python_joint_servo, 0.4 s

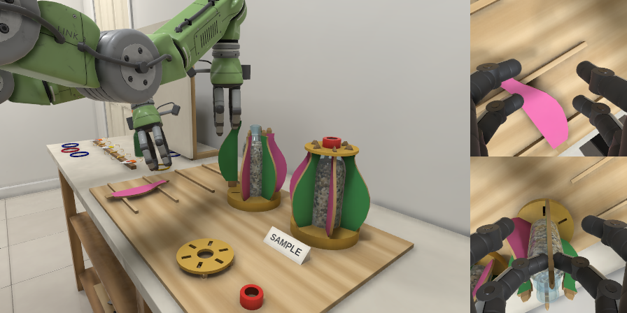R joints -11 1 61 60 106 165 68, 532 -103 948, 4 3 -100, 66 75 5, 59, tips 18 -38 146, 18 37 147, -18 9 143, -18 -6 142. L joints -6 -28 74 55 62 -120 101, 461 67 838, 2 -37 -93, -62 -73 28, 49, tips 18 32 147, 18 -32 147, -18 -32 147, -18 32 146. Torso joints 702. Base. Camera 35 -583 1066, 71 65 -27, 67 -74 1
right.servo_j([-0.194, 0.017, 1.060, 1.039, 1.852, 2.883, 1.179])
right.gripper.move(0.059)
right.move_thumb(0.018, -0.038, 0.146)
right.move_index(0.018, 0.037, 0.147)
right.move_middle(-0.018, 0.009, 0.143)
right.move_ring(-0.018, -0.006, 0.142)
left.servo_j([-0.098, -0.481, 1.286, 0.959, 1.089, -2.086, 1.767])
left.gripper.move(0.049)
left.move_thumb(0.018, 0.032, 0.147)
left.move_index(0.018, -0.032, 0.147)
left.move_middle(-0.018, -0.032, 0.147)
left.move_ring(-0.018, 0.032, 0.146)
torso.move(0.702)
base.move(0.000, 0.000, 0.000)

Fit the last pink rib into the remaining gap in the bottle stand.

right.servo_j([-0.175, 0.036, 1.011, 1.066, 1.863, 2.871, 1.207])
right.move_index(0.018, 0.038, 0.147)
right.move_middle(-0.018, -0.005, 0.136)
right.move_ring(-0.018, 0.008, 0.134)
left.servo_j([-0.279, -0.692, 1.463, 0.993, 0.824, -2.157, 2.339])
left.gripper.move(0.048)
